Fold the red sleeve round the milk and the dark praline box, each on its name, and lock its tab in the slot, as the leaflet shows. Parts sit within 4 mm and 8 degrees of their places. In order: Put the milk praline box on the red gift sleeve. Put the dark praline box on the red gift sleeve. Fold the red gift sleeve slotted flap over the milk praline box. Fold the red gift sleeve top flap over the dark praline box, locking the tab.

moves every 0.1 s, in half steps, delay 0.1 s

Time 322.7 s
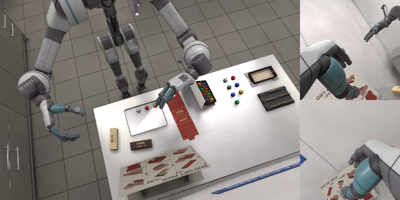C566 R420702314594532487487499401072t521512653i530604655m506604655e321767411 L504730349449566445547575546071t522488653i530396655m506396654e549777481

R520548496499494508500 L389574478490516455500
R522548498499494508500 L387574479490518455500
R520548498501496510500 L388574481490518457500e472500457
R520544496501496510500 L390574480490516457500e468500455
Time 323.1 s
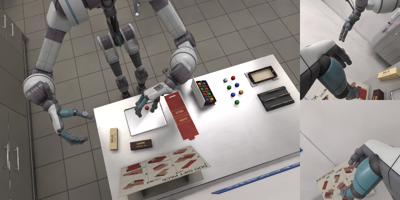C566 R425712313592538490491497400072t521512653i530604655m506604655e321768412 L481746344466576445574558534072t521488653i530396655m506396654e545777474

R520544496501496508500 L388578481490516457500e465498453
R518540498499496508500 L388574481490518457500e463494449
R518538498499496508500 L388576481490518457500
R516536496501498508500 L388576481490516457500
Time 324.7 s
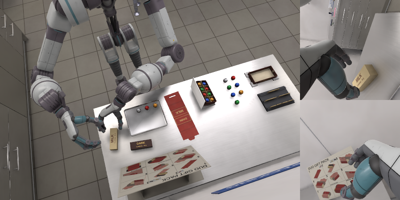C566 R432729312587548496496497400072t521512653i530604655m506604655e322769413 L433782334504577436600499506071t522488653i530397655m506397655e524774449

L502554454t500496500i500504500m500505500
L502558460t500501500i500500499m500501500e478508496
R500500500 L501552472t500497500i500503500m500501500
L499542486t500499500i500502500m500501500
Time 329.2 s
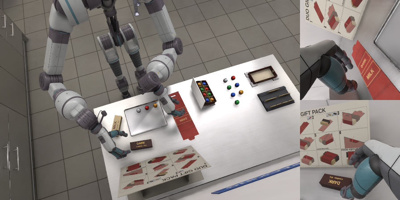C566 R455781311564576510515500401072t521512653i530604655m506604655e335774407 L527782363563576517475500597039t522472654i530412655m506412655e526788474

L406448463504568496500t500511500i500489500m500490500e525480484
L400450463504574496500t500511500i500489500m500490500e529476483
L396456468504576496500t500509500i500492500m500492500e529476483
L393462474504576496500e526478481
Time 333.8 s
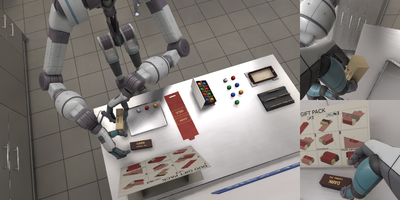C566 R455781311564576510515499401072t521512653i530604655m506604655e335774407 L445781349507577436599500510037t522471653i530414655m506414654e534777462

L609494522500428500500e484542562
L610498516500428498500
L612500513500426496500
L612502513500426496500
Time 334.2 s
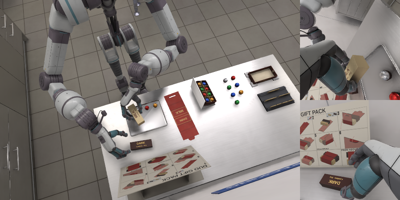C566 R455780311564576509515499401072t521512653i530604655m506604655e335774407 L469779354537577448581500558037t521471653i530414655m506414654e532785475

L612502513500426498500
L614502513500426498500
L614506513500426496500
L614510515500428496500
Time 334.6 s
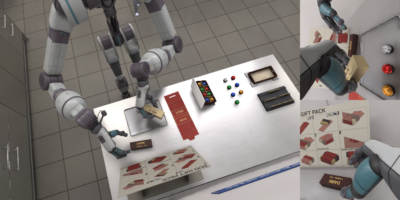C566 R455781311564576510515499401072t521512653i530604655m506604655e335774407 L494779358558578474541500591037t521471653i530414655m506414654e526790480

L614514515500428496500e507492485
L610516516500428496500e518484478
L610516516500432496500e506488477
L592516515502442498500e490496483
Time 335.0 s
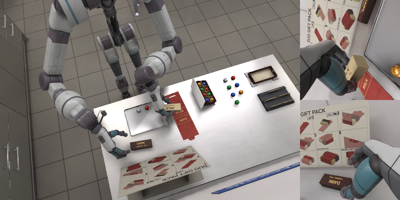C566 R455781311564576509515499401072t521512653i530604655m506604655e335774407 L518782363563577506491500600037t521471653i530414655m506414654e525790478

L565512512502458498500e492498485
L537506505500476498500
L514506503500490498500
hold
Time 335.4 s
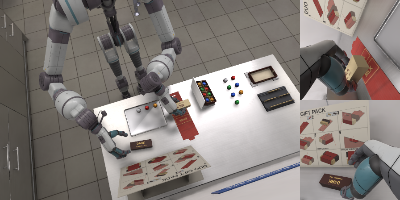C566 R455781311564576510515500401072t521512653i530604655m506604655e335774407 L530785366560577523465500594037t521471653i530414655m506414654e524789475

hold
L500502500502500500500
hold
hold
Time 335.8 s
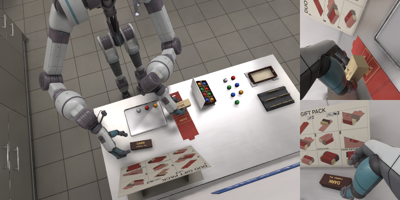C566 R455781311564576510515500401072t521512653i530604655m506604655e335774407 L530785366560577523464500593037t521471653i530414655m506414654e524789475

R522512502t500504500i500498500m500496500 L502514496498500502500
R544526502t500505500i500496500m500495500 L501530494
R564540502t500505500m500495500 L501540494498500502500
R568544501t500504500i500496500m500496500 L501536494498502502500
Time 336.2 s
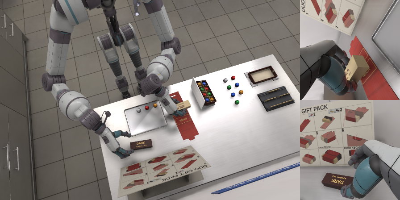C566 R461785311564576510516500401065t522515653i530601655m506600655e339776407 L530789365559577523464500593037t521471653i530414655m506414654e523790476

R557548503t500501500i500499500m500499500 L502534496498502504500
R539548504500502500500t500505499i500496499m500498499 L502534498
R520540502t500501500i500498500m500499500 L500526498
R510534503t500502500i500498500m500498500 L498518498
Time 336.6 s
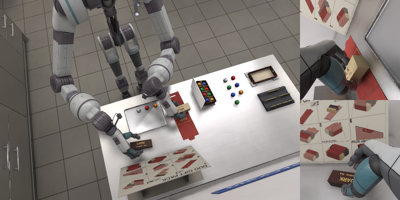C566 R472794312564576510515500401057t522520653i530597654m506597654e349781408 L531796364558579522465500594037t521471653i530414655m506414654e522792478

R504520500t500499500i500501500m500500501 L498510500
R502508500
Rm500501500
hold
Rt500502500i500498500m500498499 Lt501493499i500505499m500502500
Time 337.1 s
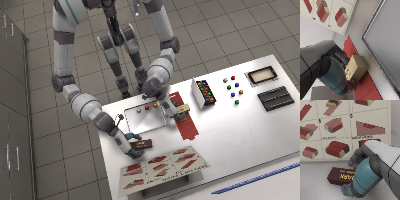C566 R473798312564576509515500401058t522519653i530598655m506597655e350783409 L530798364558579521465500594037t521471653i530414655m506414654e521792479

Rt500505500i500495500m500494500 Lt500498500i500502500m500501500
R500500500t500508500i500492500m500491500 Lt500501500i500499500m500499500
Rt500510500i500490500m500489500
Rt500509500i500494500m500495500 Lt500501500i500499500m500499500
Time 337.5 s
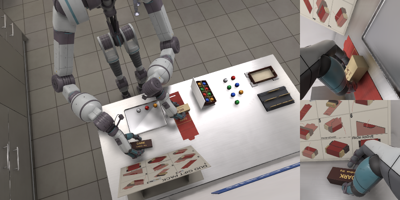C566 R472798312564576509515500401045t522525653i530591655m506590654e350783409 L530798364558579522465500594040t521473653i530413655m506413655e521792479

Rt499503500i500495500m500495500 Li500499500m500499500
Rt500499500i500499500m500499500 Lt500503500i500497500m500497500
Rt500503499i500497499m500498499 Lt500507500i500492500m500494500
Rt500508498i500496499m500498499 Lt500507500i500492500m500493500
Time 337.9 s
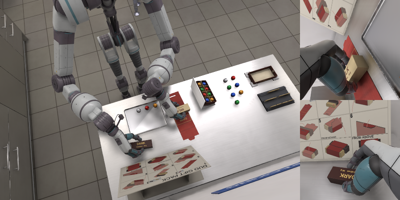C566 R472798312564576509515500401040t522526653i530587655m506587655e350783409 L530798364558579522465500594044t521475653i530410655m506410655e521792480

Rt500509498i500496499m500497499
Rt500509498i500495499m500496499
Ri500494499
R500496500 L500496500
R500472500t501508499 L498474498
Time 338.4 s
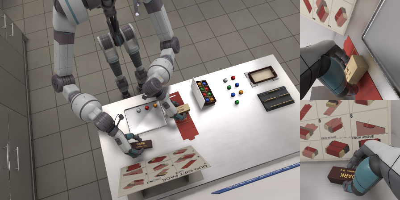C566 R472798312564576509515500401037t522528653i530586654m506586654e350783409 L530798364558579522465500594056t521481653i530403655m506404655e521792480

R506444503 L494450499498500502500
R532432515500496500500 L494432503495506507500e513488489
R566444534500494502500 L497430512489514513500e523494508
R597466549500490502500 L507442527482522522500
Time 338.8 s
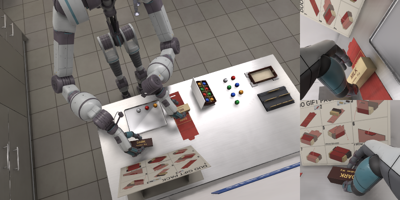C566 R475788313564576510516500401037t522528653i530586654m506586654e352781406 L529789364557580519467501594057t521481653i530403655m506404655e522791477

R618490559500488500500 L512464541477528532500
R627498562500488500500 L509484553474532541500
R627498562500488500500e586512494 L502500560470532547500
R625500562500488500500e586508496 L496516565471528551500
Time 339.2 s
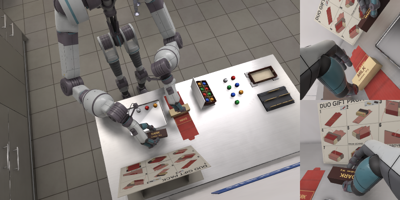C566 R498784325563577515523500403037t522528653i530586654m506586654e368784404 L530781371540591496484511598057t521481653i530403655m506404655e528793491

R622502561500490500500e588508500 L490526565473526553500
R618502559500490500500 L486536566477522552500
R610502556500490500500 L486542562481516550500
R586498542498492498500 L488536547486510542500
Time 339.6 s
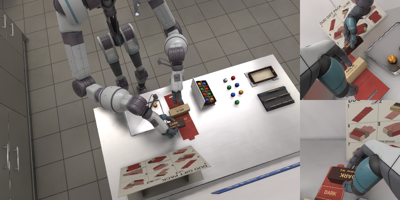C566 R523785338561577520531500405037t522528653i530586654m506586654e386786403 L526785383503596474496526596057t521481653i530403655m506404655e528797520

R557500529500494498500 L493528533491506531500
R525502514 L496518517496504517500
R506500503500500500500
hold
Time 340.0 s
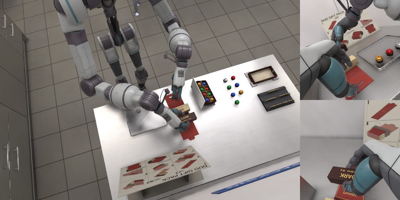C566 R537785345560577523536500407037t522528653i530586654m506586654e397786404 L523791390480592467495533594057t521481653i530403655m506404655e526796535

hold
R500520500
R502538500
R502550502502498500500
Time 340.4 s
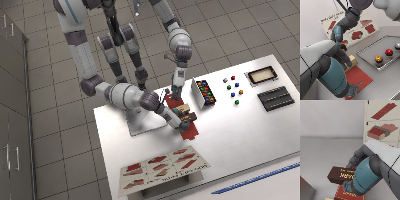C566 R537786345560577522535500406037t522528653i530586654m506586654e397786405 L523791390480592467495533594057t521481653i530403655m506404655e526796536

R500544502
R498538500
R500528500 L498500500
R500512500
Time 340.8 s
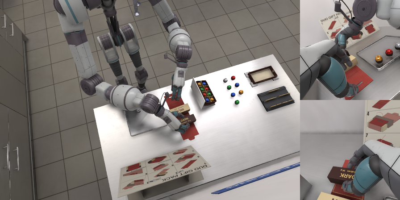C566 R537796345560576524536501407037t522528653i530586654m506586654e396788408 L523791390480592467495533594057t521481653i530403655m506404655e526796536

R500504500
hold
hold
Rt500505500i500498500m500498500
Rt501500500i500499500m500499500
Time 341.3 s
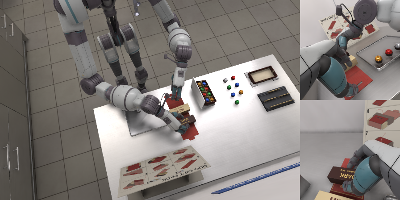C566 R537797345560576523536500407037t522528653i530586654m506586654e395788408 L523791390480592467495533594057t521481653i530403655m506404655e526796535

Rt500499500i500501500m500501500
hold
Rt500500499i500501500m500502500
Rt500499500i500502500
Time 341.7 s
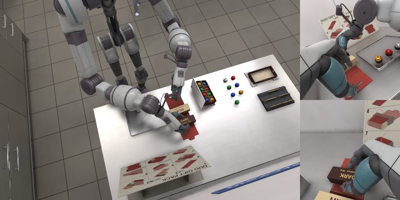C566 R537797345560576523536500407041t522526653i530587655m506587655e395788408 L523791390480592467495533594057t521481653i530403655m506404655e526796535

Rt500495500i500505500m500505500
Ri500505500m500505500
Rt500498500
hold
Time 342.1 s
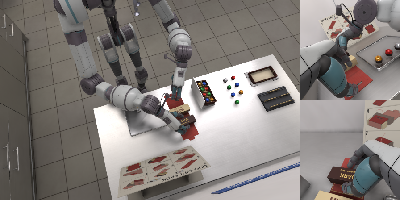C566 R537797345560576523536500407049t522522653i530591655m506592655e395788408 L523791390480592467495533594057t521481653i530403655m506404655e526796535

R502496498508500503500i500501500
R501490492521500508500e519478470
R507482489531500513500e527462449
R511482491536500515500e526450435
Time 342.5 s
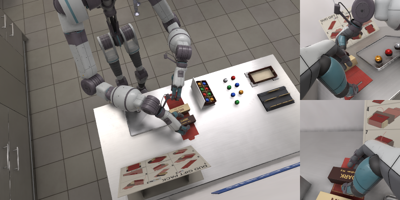C566 R537796345558576529536508407050t522522653i530593655m506593655e397787406 L523791390480592467495533594057t521481653i530403655m506404655e526796535

R514486499531500511500e521456446
R509488507519500508500
R504492518509500505500
R498496522
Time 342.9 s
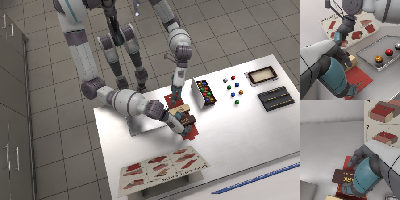C566 R539793345552573544534530411050t522522653i530593655m506593655e402778396 L523791390480592467495533594057t521481653i530403655m506404655e526796535

R494500521502500500500
R492502519
R493500515
R497500508
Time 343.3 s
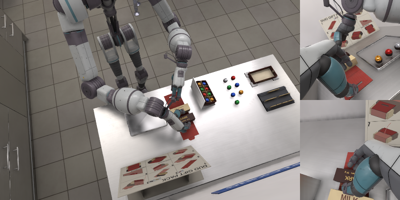C566 R538793350552572545534531411050t522522653i530593655m506593655e401780397 L523791390480592467495533594057t521481653i530403655m506404655e526796536

R500494500
R503482494
R505462489
R503440492
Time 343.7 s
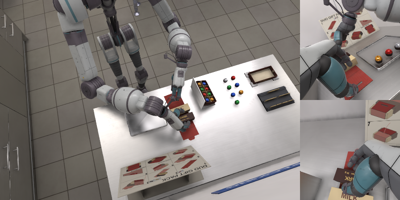C566 R538791350552572545534531411050t522522653i530593655m506593655e401780397 L523791390480592467495533594057t521481653i530403655m506404655e526796535

R502444496
R500470498
R500494500
hold
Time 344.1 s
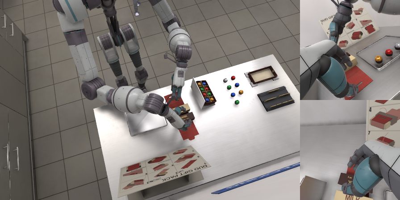C566 R538782349552573545534531411050t522522653i530593655m506593655e403777394 L523791390480592467495533594057t521481653i530403655m506404655e526796535

hold
hold
R503490492488486501500 Lt500496500i500503500m500502500
R506478483476472500500 Lt500493500i500506500m500506500
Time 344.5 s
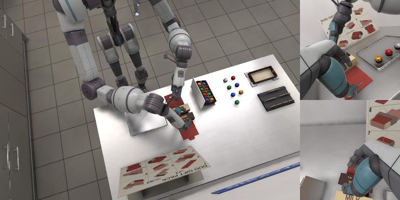C566 R538781349552572545534531411050t522522653i530593655m506593655e403777394 L523791390480592467495533594057t521481653i530403655m506404655e526796535

R510470475466458501500 Lt500490500i500509500m500509500
R509474473458450502500 Lt500489500i500511500m500510500
R509478467454448500500 Lt500489500i500511500m500510500
R507490465452450501500 Lt500492500m500505500
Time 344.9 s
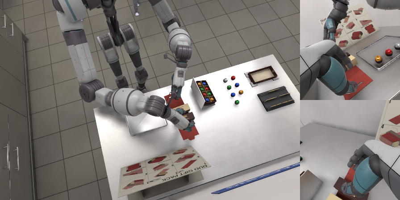C566 R540777344539583540557512419050t522522653i530593655m506593655e403769386 L523791390480592467495533594037t521471653i530413655m506413655e526796535

R506506461450450503500 Lt500497500i500505500m500506500
R504518457448452503500 Lt500502500m500501500
R504532455448454501500 Lt500497499i500504499m500503499
R502548454446456501500 Lt500499500i500501500m500501500
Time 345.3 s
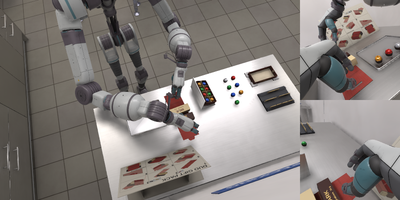C566 R541777335526595519583488446050t522522653i530593655m506593655e402761378 L523791390480592467495533594023t521464653i530421655m506420655e526796536

R499558450446458503500 Li500501500m500501500
R497564452450462503500 Lt500496499i500503499m500502500
R499552464462472502500 Lt500499500i500499500m500501500
R498538476474482500500e491494495
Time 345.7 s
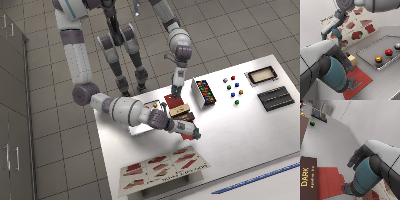C566 R541789324523597490595476481050t522522653i530593655m506593655e400758376 L523791390480592467495533594019t521462653i530423655m506422654e526796535

R499516488486490499500e494494497 Li500498500m500499500
hold
hold
hold
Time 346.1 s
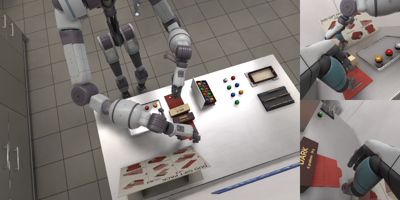C566 R540794320524595480596474493050t522522653i530593655m506593655e399757375 L523791390480592467495533594020t521462653i530422654m506422654e526796535

Ri500501500
Rt519506501i501513500m500506501
Rt550533492i503539495m500532503
Rt563559472i506565479m500560496
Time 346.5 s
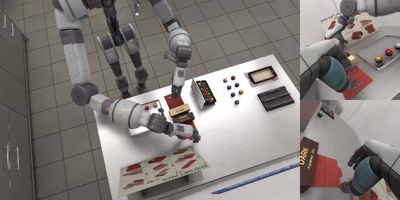C566 R540794320524595480596474492054t534526654i530602655m506597656e399758375 L523791390480592467495533594020t521462653i530422654m506422654e526796536

Rt544577452i506561472m500576477
Rt501577445m501556474
Rt481550464i502514488m501532477
Rt486518489i501507492m500508493
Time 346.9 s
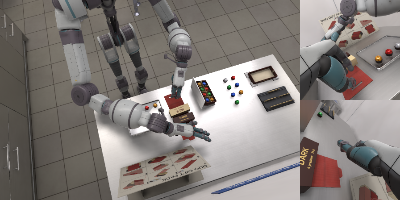C566 R540794321524595480596474492038t588617597i537670628m506680635e399758375 L523791390480592467495533594020t521462653i530422654m506422654e526796536

Rt495502500i500495503m500497502
Rt503497502i498468514m500474515
Rt508494503i496441512m500446515
Rt504495504i497444500m501435502
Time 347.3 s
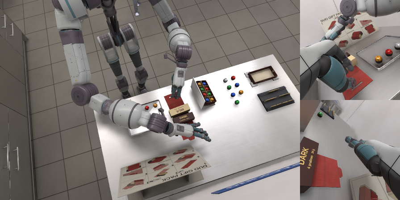C566 R540794320524595480596474492014t579623594i536650637m506666642e399758375 L523791390480592467495533594020t521462653i530422654m506422654e526796536

Rt502497502i499464491m500451491
Rt502497502i500485493
Rt501498501
hold
